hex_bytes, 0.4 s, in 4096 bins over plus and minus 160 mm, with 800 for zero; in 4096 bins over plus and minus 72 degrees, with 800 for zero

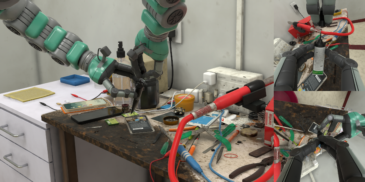R 6 294 1175, -21 80 56, -69 -53 49, 0, tips 0 -6 145, 12 6 146, -12 10 147. L -17 351 1225, 83 45 -32, -51 40 -76, 25, tips 0 21 145, 12 -20 146, -12 -21 146. Camera 505, -1 28 96, 100 4 0

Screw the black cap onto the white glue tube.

7EF7EC8657D08017FFFFF800800800800800800800800800800800801800800800EB4800800800800800800800800800
